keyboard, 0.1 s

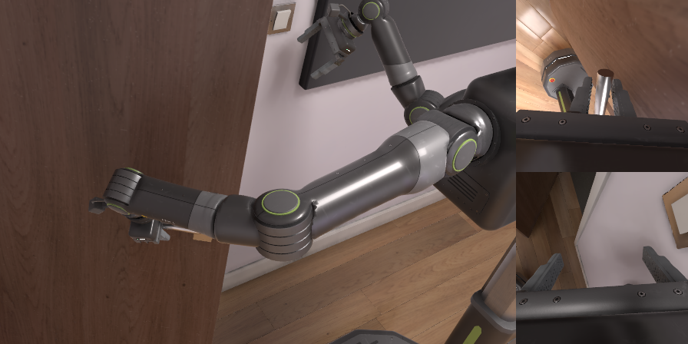R 254 769 1356, -61 79 8, -32 -34 88, 110. L -59 905 819, 31 86 41, 5 -44 89, 27. Camera 1909, 10 66 75, 99 -15 0

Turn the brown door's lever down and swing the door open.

R> a1 s1 L> s1 z23
